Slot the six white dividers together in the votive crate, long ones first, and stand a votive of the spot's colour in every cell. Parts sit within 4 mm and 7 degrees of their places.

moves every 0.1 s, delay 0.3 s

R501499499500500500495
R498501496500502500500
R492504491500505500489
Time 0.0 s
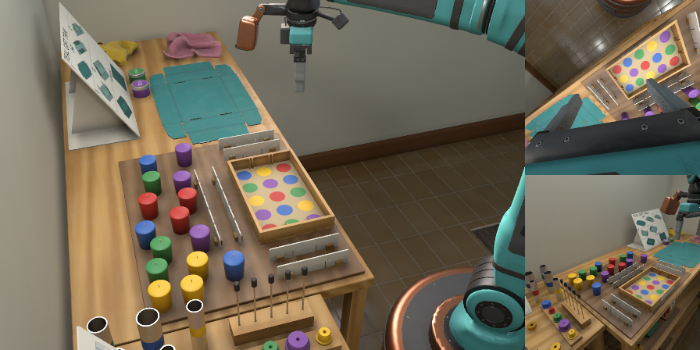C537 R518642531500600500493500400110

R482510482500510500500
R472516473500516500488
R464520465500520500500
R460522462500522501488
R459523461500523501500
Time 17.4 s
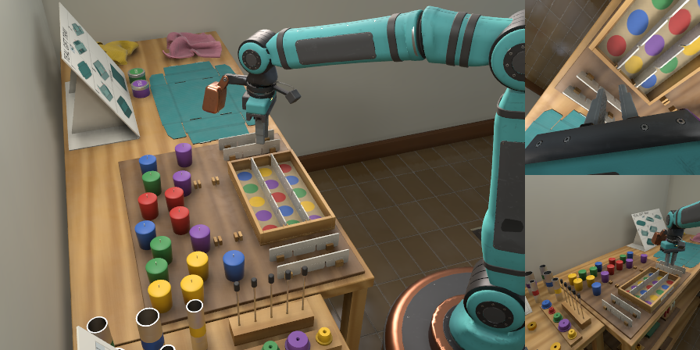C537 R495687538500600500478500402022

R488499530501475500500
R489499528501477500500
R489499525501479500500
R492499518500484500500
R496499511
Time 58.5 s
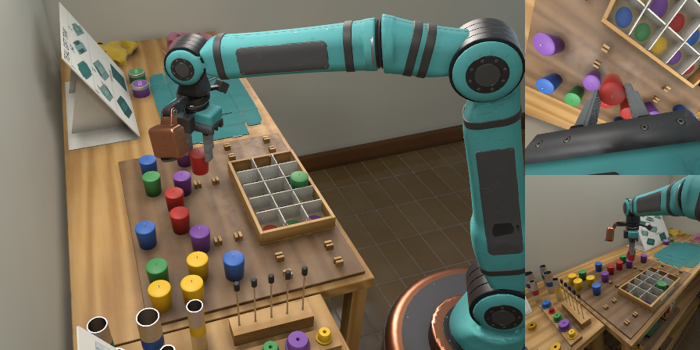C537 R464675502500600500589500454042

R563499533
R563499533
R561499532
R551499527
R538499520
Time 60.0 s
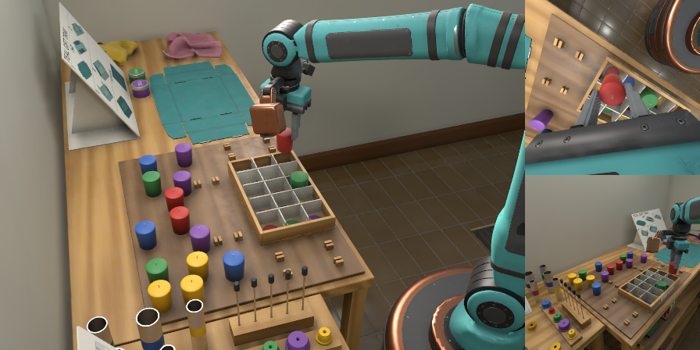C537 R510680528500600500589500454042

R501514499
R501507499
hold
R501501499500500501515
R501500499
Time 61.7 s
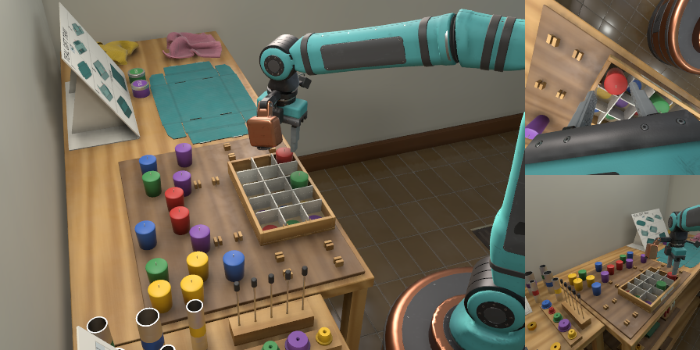C537 R505685528499600500589500454057

R434500508
R434500508
R434499508
R434500507
R435500508
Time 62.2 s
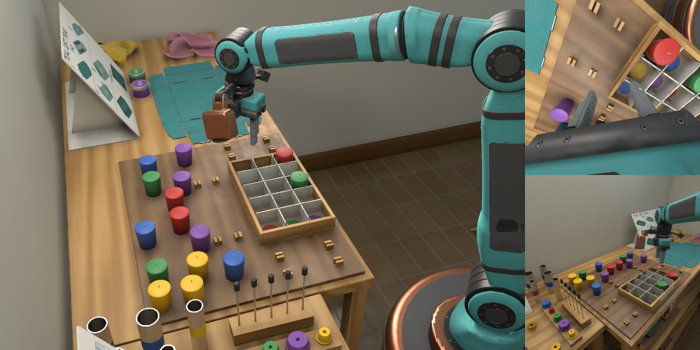C537 R478684532500600500589500454057

R438500507
R449499506
R463499504
R480499502
hold
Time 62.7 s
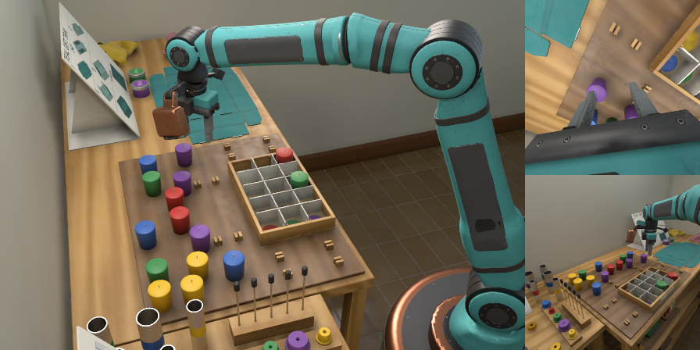C537 R451684535500600500589500454057

R498499499
hold
hold
hold
R501507499
R501516498
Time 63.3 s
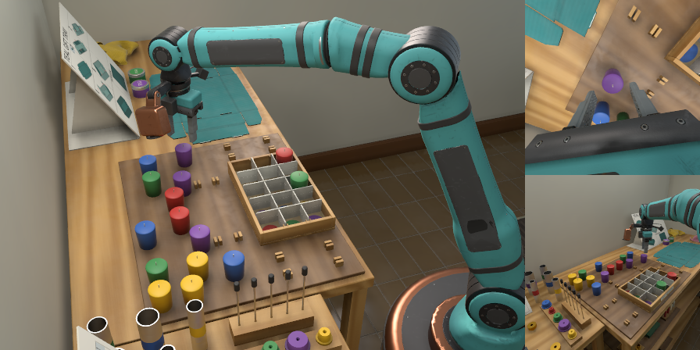C537 R446684536500600500589500454057

R501523498
R501525498
R501519499
R501513499
hold
hold
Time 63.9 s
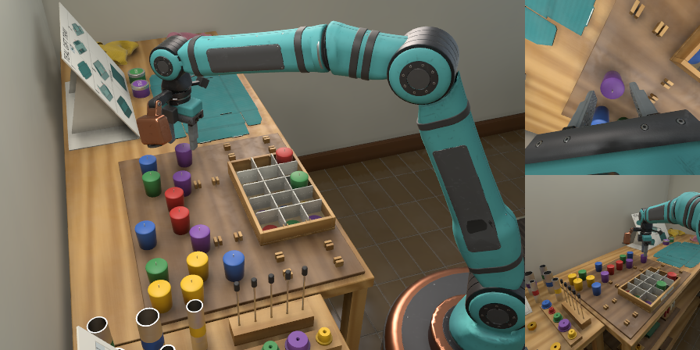C537 R446692536500600500589500454057

hold
R501498499500500500482
hold
hold
hold
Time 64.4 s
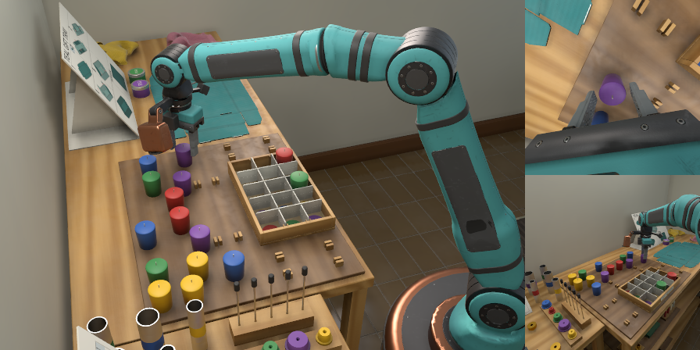C537 R446695536500600500589500454057

R501494499
R501486499
R502471499
R505456498
R515450493
R529454487
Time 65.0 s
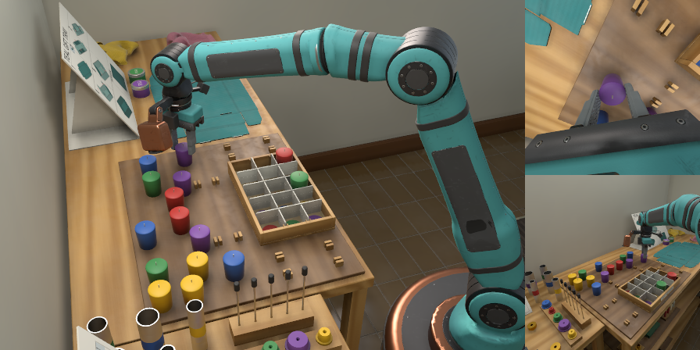C537 R446693536500600500589500454042

R544467480
R555480475
R561491473
R563497472
R564499471
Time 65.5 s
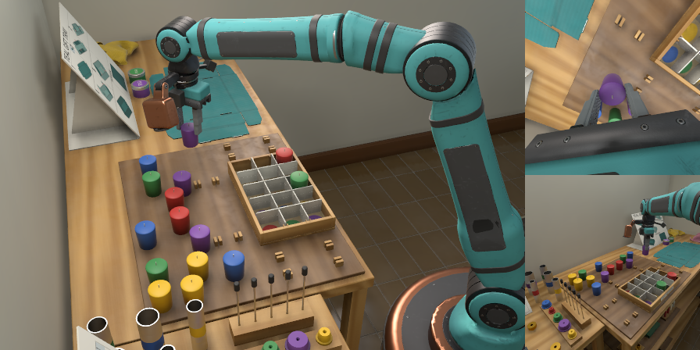C537 R453677532500600500589500454042

R563499471
R563499471
R562499472
R555499475
R544499480
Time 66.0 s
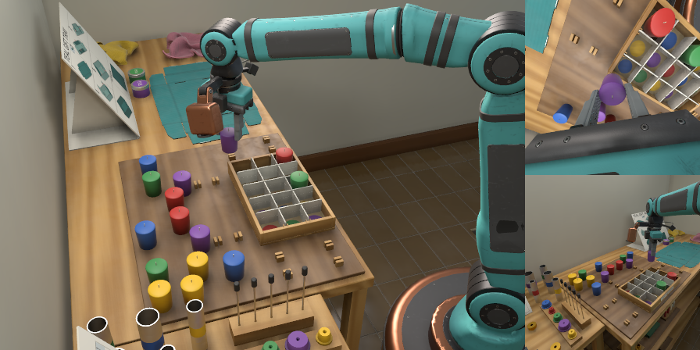C537 R479675521499600500589501454042

R529500487
hold
R506499498
hold
hold
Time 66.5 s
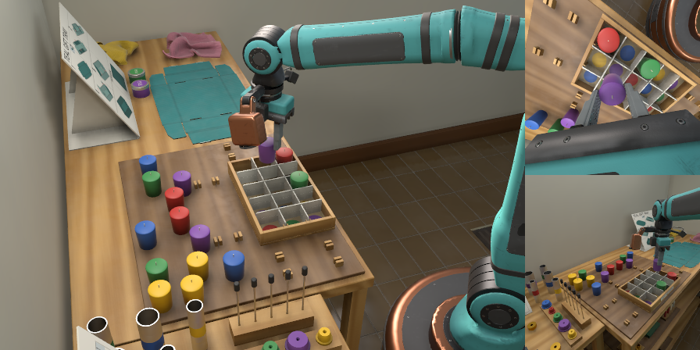C537 R500675512499600500589501454042

R501510499
R501523499
R501537499
R501542499
R501536499
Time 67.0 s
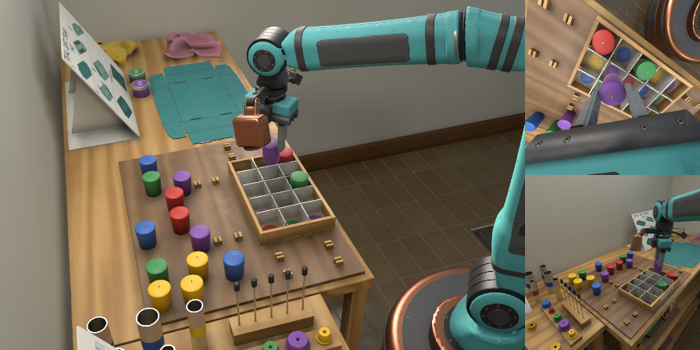C537 R501678511500600500589500454042

R501526499
R501514499
R501508500
hold
R501501500500500500515
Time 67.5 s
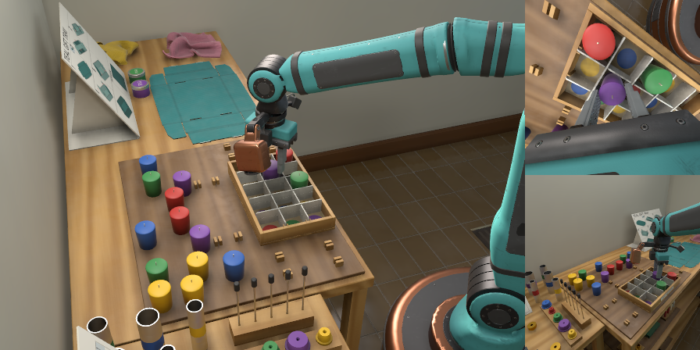C537 R501692511500600500589500454042

hold
hold
hold
hold
hold
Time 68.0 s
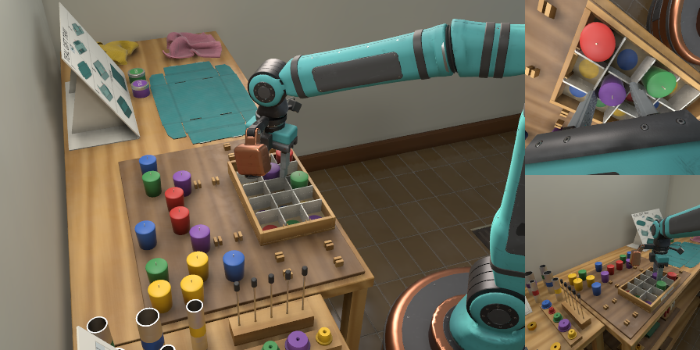C537 R501693511500600500589500454057

R501490499
R499482499500501500500
R494474499500503500500
R486473498500507500500
R472479497500512500500
R459486495500518500500
R450494495500521500500
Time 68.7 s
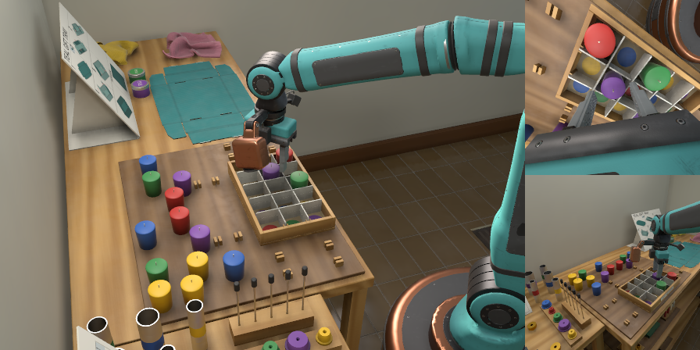C537 R500687511500600500588500452057

R447498494500522500500
R447499494500523500500
R447499494500523501500
R447500494500523501500
R448500494501523501500
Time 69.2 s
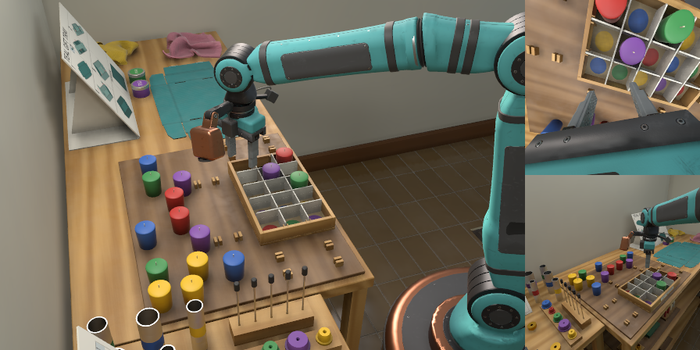C537 R482684509500600500573500431057

R448500494500523500500
R449500494500522500500
R456500495500519501500
R467500496500514501500
R481498497500508501500
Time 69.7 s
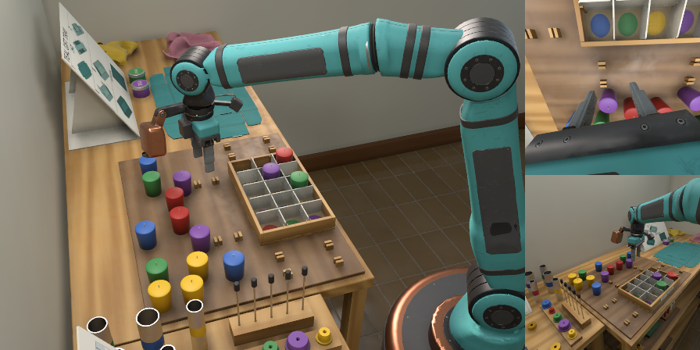C537 R458684507501600500543500409057

hold
hold
hold
hold
R500508500
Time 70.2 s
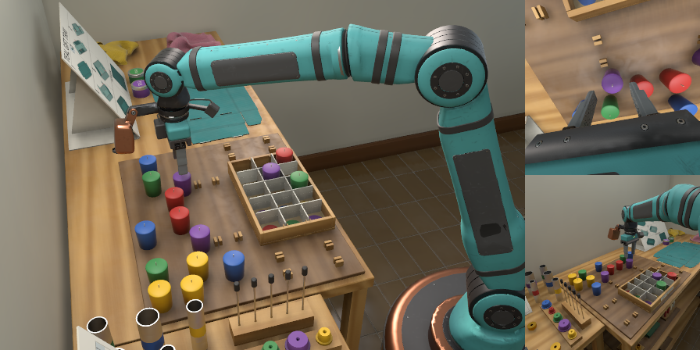C537 R449684506500600500530500405057

R500517499
R500524499
R501525499
R501519499
R501513500
R501506500
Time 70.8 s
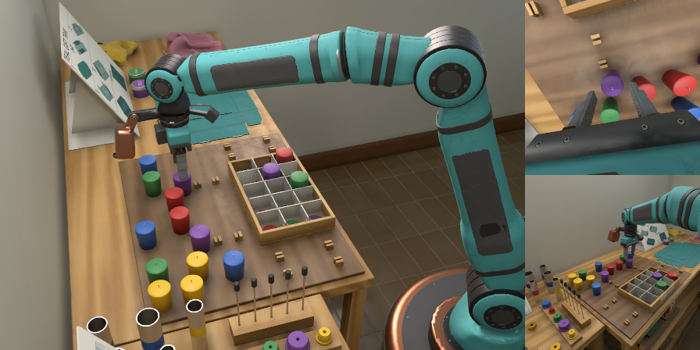C537 R449690506500600500531500405057

hold
hold
R501498499501500500483
hold
hold
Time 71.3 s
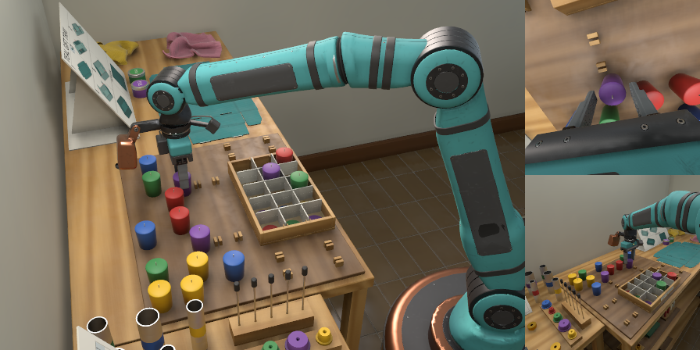C537 R449695506500600500531500405057

hold
R501497500
R501489500
R502478499
R505461497
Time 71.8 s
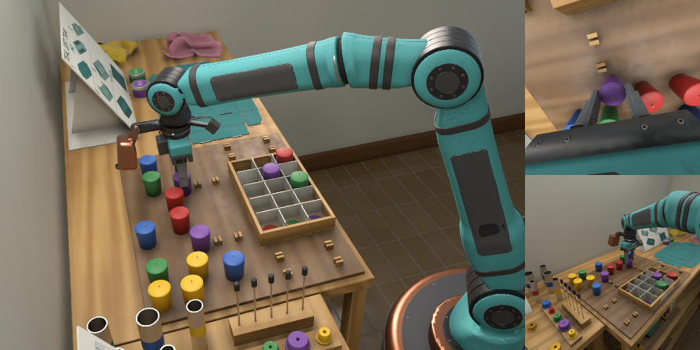C537 R449695506500600500531500405042

R509449495500502500500
R519451491500507500500
R529463486500514500500
R540478481500520500500
R547488477500524500500
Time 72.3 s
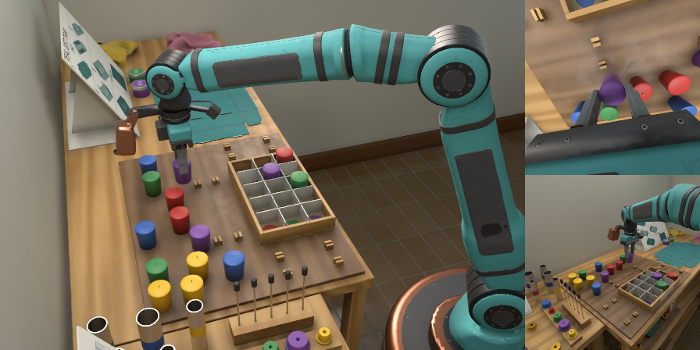C537 R451680505500600500529500404042

R552494475500525500500
R554498474500525500500
R555499473500525500500
R555500473500525500500
R554499474499525500500
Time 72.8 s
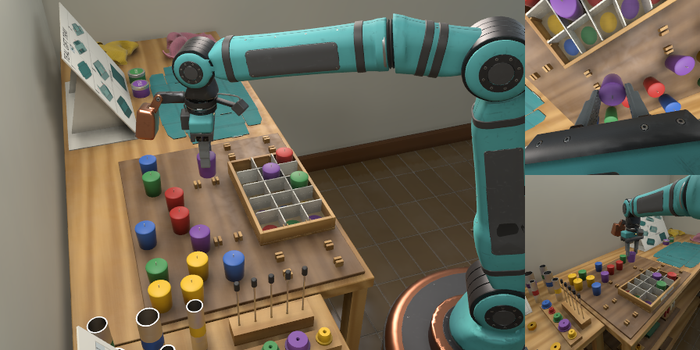C537 R467675497500600500500500400042

R553499475499524500500
R545499478500521500500
R536499482500516500500
R522500489500510500500
hold
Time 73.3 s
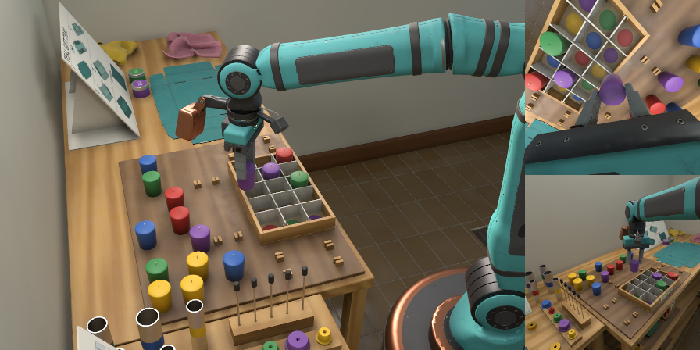C537 R492675485500600500462500408042

hold
hold
R501498500
hold
hold
R501510500
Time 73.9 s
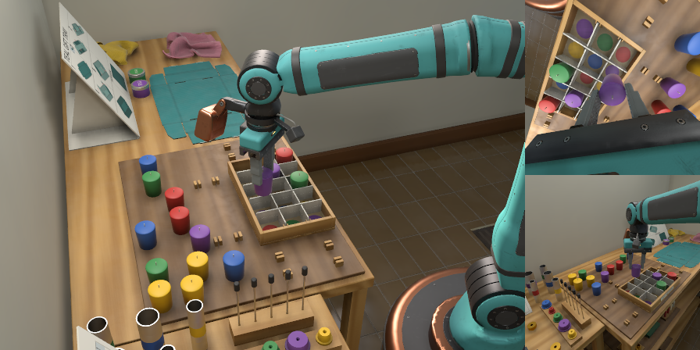C537 R497675482500600500454500411042

R501523500
R501537500
R501543500
R501537500
R501526500
R501515500
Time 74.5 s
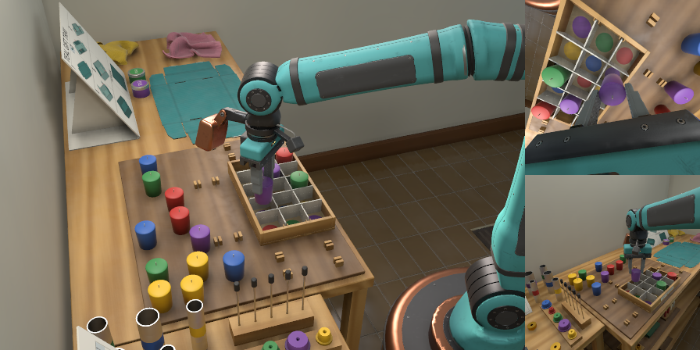C537 R497683483500600500454500411042

R501507500
R501503500
R501501500500500500515
hold
hold
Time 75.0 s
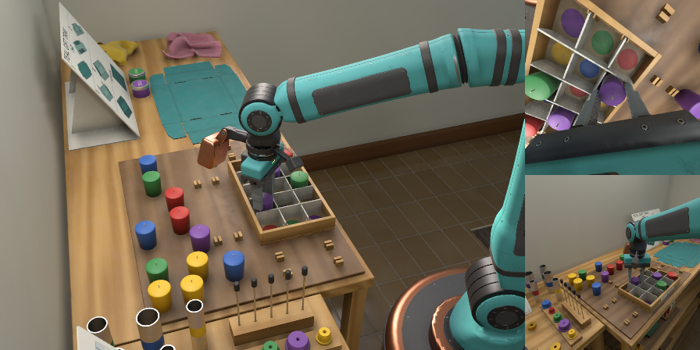C537 R497693483500600500454500411042

hold
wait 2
R501489500
R499480498
R493472492
R483472483
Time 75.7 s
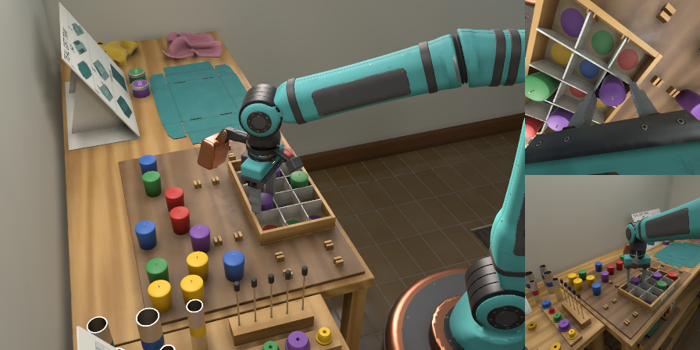C537 R497694483500600500454500411057

R469479471
R458488460
R452496453
R449500450
R449500449
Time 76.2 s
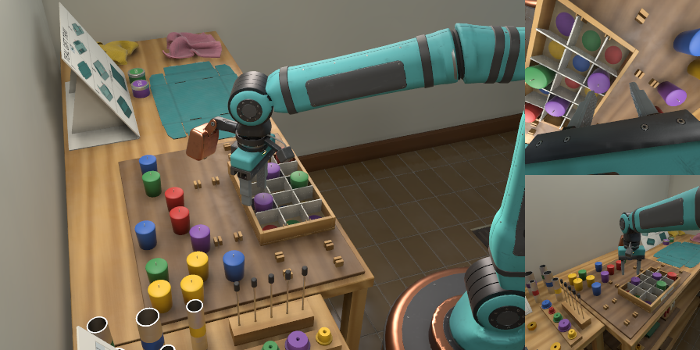C537 R488684475500600500454500411057

R448500449
R448500450
R448500450
R449500450
R451500452
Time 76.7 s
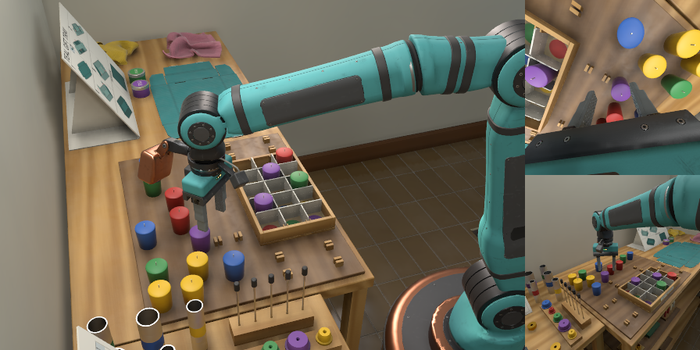C537 R469684456500600501454501411057

R459500460
R470500471
R484499484
hold
R499498499
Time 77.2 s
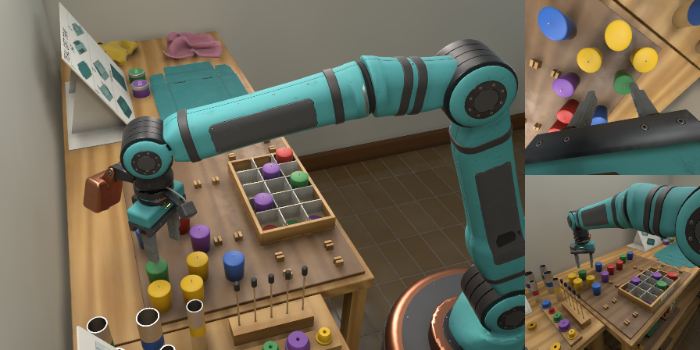C537 R448685436500600501454501411057

hold
hold
hold
hold
hold
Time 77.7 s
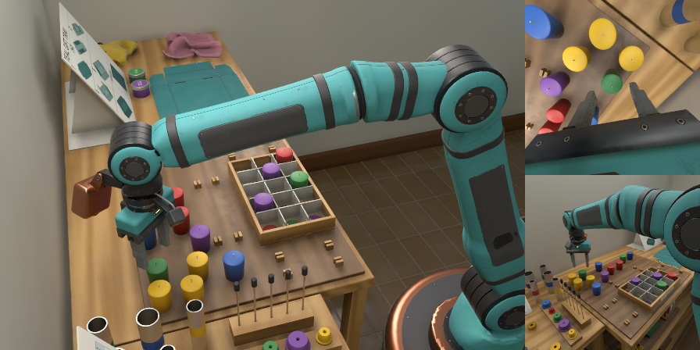C537 R445685433500600500454500411057

R501499502
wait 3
R501498500
hold
R501503500
R501511501
R501520501
R501524501
R501522501
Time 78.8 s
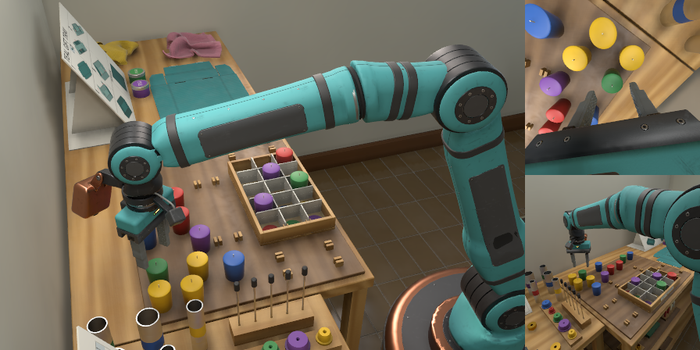C537 R445685434500600500454500411057

R501516501
R501509501
R501503500
hold
hold
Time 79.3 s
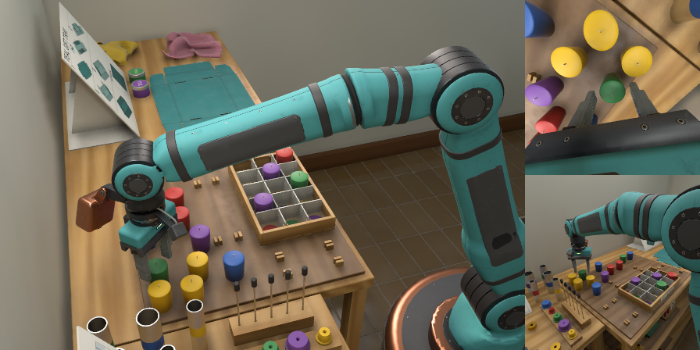C537 R445694434500600500454500411057

R501498501500500500482
hold
hold
hold
R501493500
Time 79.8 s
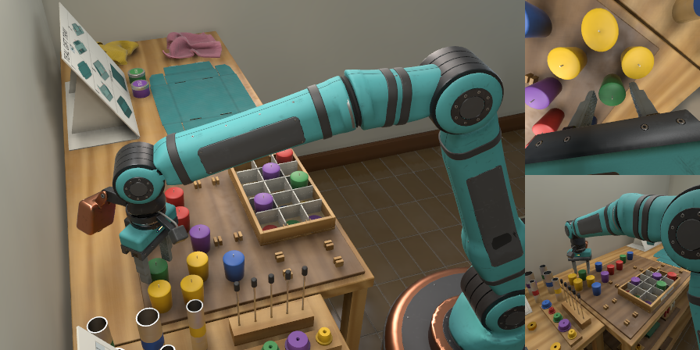C537 R445695434500600500454500411042

R501484500
R503469502
R507453504
R518448511
R533455520
R548469529
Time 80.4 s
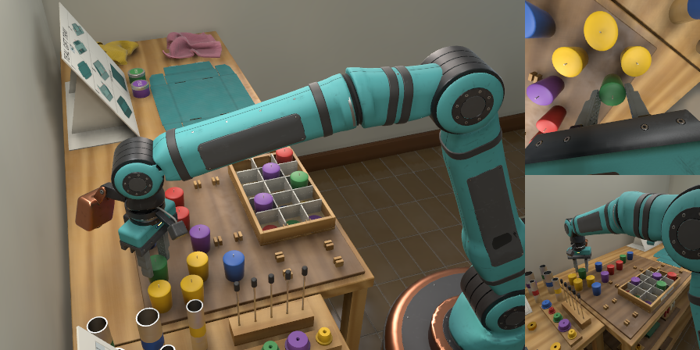C537 R445691434500600500454500411042

R558484534
R562493537
R563498538
R564499538
R564499538
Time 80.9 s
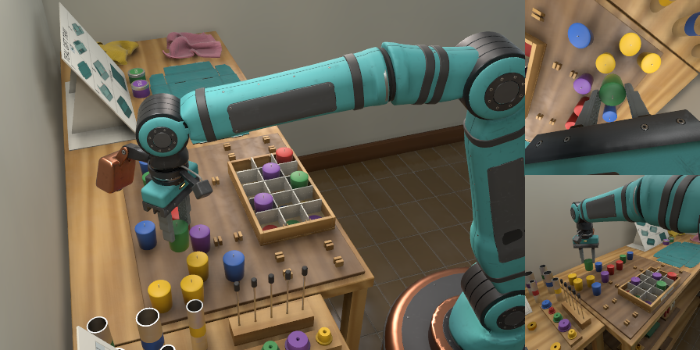C537 R459675442500600500454500411042

R564499537
R563499538
R563499538
R563499537
R557499533
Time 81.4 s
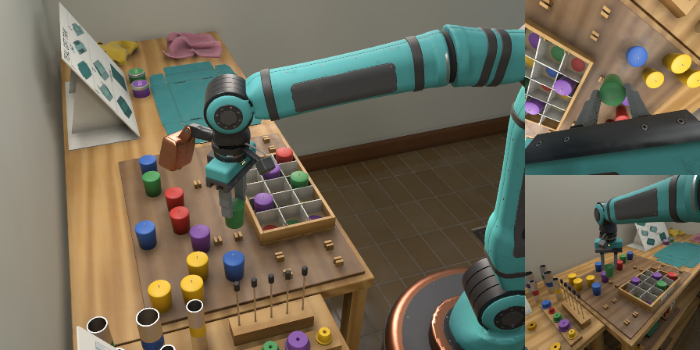C537 R488675459500600500454500411042

R546499526
R530499517
R515499509
hold
hold
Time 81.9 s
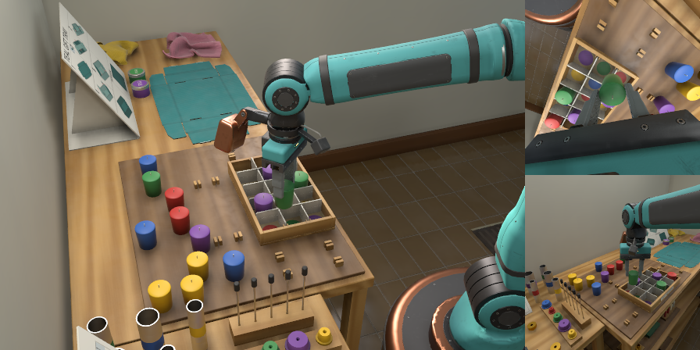C537 R510675472499600500454499411042

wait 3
R501499499
hold
hold
R501510499
R501523499
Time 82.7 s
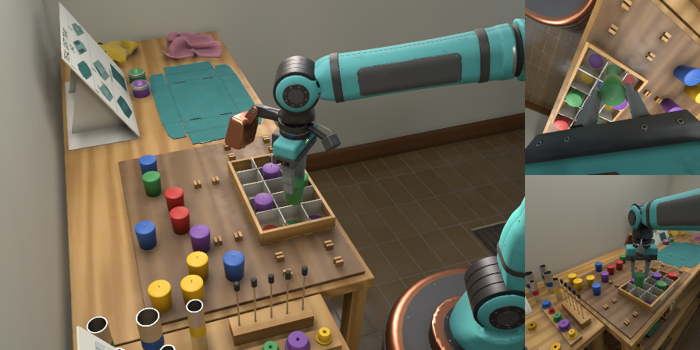C537 R513675474500600500454500411042

R501538499
R501543500
R501537500
R501526500
R501514500
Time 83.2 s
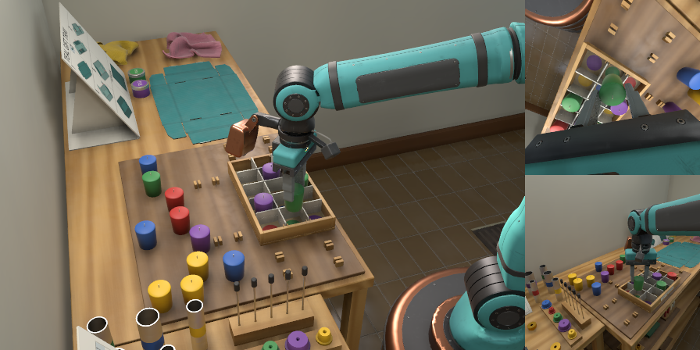C537 R513681474500600500454500411042

R501508500
hold
R501501500500500500515
hold
hold
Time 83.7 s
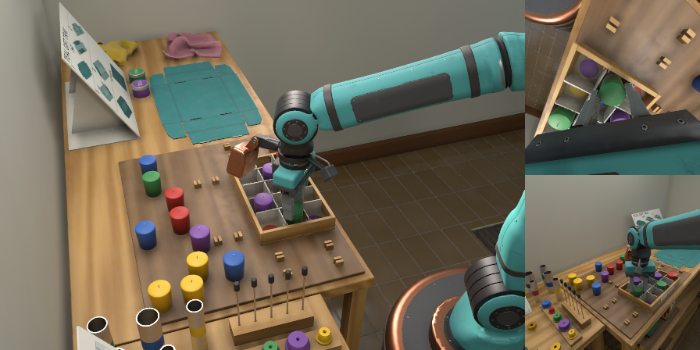C537 R513693474500600500454500411042

hold
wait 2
R501489500
R500480498
R494472491
R485472482
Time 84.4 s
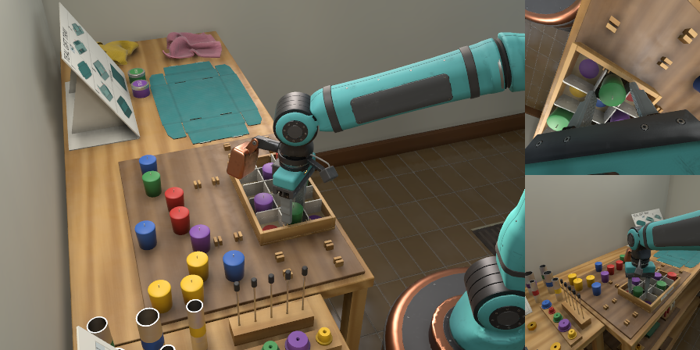C537 R513693474500600500454500411057

R473480468
R462489456
R455496448
R453500446
R453501445
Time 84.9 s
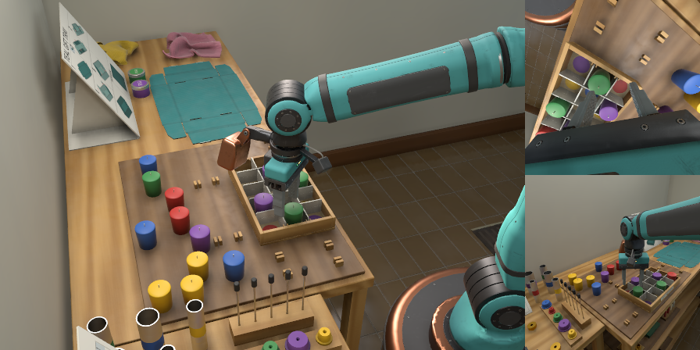C537 R506684465500600500454500411057

R455501447
R463500456
R473500467
R485499482
hold
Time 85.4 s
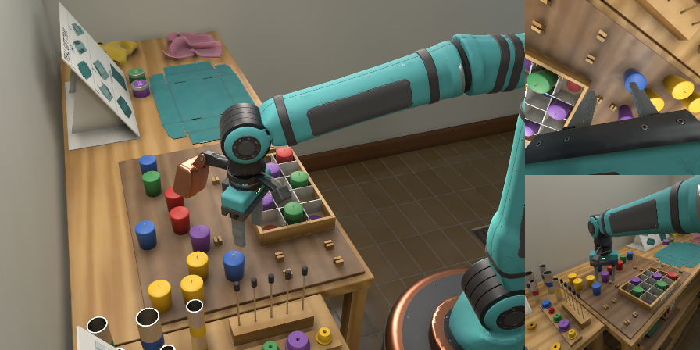C537 R486684443500600501454501411057

hold
hold
hold
hold
hold
hold
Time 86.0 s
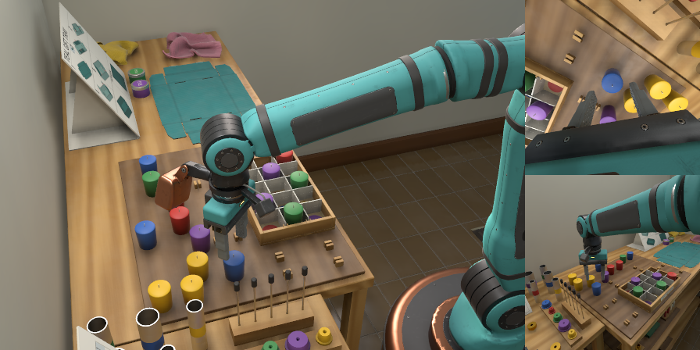C537 R482684439500600500454500411057

R501499501
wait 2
R501508500
R501517500
R501524500
R501525501
R501519501
R501513501
R501505500
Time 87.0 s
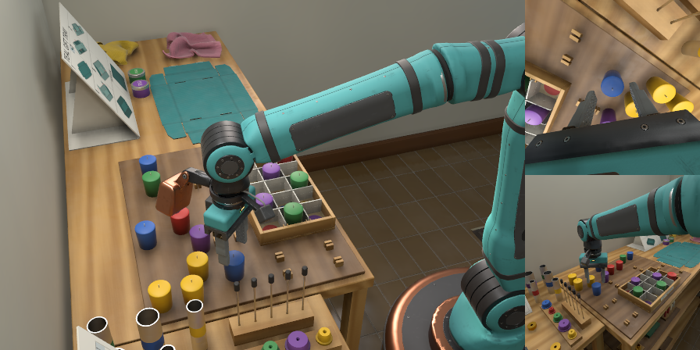C537 R482690439500600500454500411057

hold
hold
R501499500500500500482
hold
hold
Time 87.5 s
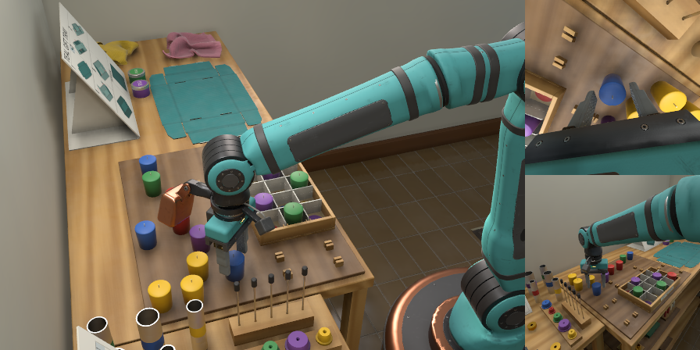C537 R483695439500600500454500411057

hold
R501497501
R501489501
R501477501
R503460504
R506449510
